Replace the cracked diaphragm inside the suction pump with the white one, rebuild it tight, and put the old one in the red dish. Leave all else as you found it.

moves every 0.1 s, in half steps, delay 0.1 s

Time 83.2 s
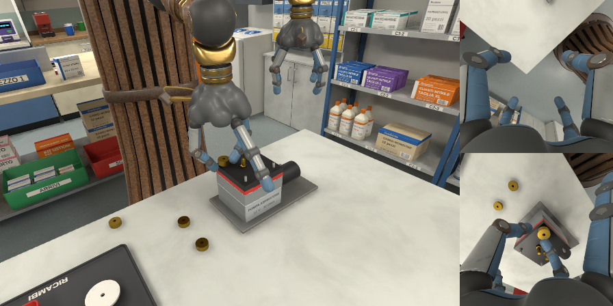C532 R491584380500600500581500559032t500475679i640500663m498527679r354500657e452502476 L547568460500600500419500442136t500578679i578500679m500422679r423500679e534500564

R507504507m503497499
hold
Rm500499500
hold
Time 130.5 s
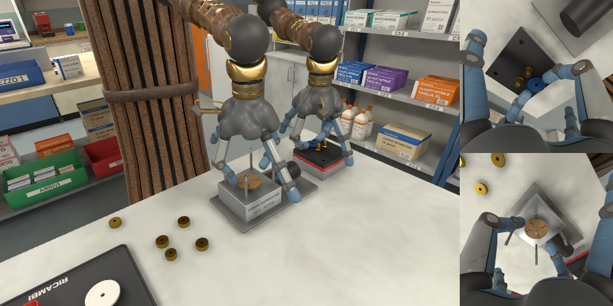C532 R506594380499600500581500558067t500457679i646500658m500543678r357500660e455499468 L555605426500600500419500442040t500530663i626500672m500471663r374500672e535523528

R499516501 Li514500490r488500491
R497506503 Li510500492r490500492
Lr494500495
Li502500498
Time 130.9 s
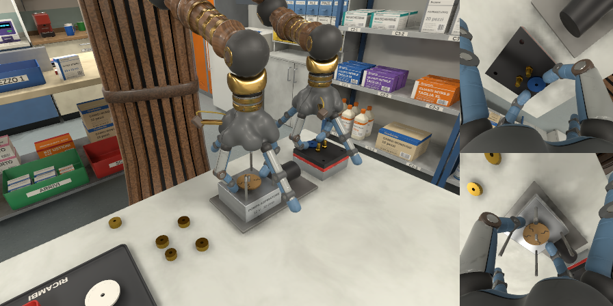C532 R506599380500600500581500558067t500457679i646500658m500543678r357500660e454500467 L555605426500600500419500442041t500530663i644500660m500470663r357500660e535523528

Li504500496
hold
Rm500500501 Lr499500499
Rt500505500m500496500r497500498
Rt500511500m500490500 Li503500497
Rt500502499m500497499
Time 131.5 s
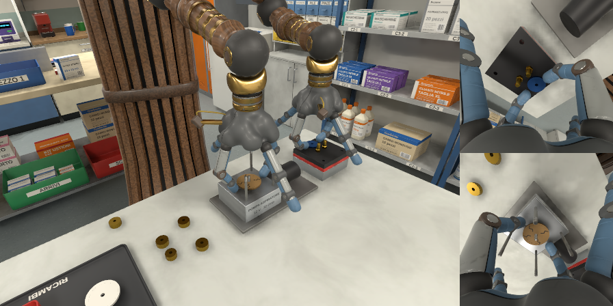C532 R506599381500600500581500558063t500459679i646500658m500542679r356500659e454500467 L555605426500600500419500442041t500530663i643500660m500469663r355500659e535523528

Rt500505498i495500504m500491497r504500503
Rt500508496i492500506m500487494r508500506
Ri492500506m500487495 Li503500497
Ri492500506r508500506
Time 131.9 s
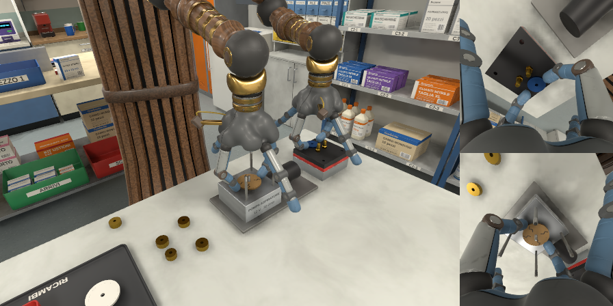C532 R506599380500600500581500558053t500463678i641500661m500536677r358500661e454500467 L555605426500600500419500442041t500530663i642500661m500469663r355500659e535523528

R497494500i492500506r508500506
R497490500t500508497i492500505r508500505 Li503500497
R499486501i492500505m500489496r508500505
R499482501i492500505r508500505 Li503500497
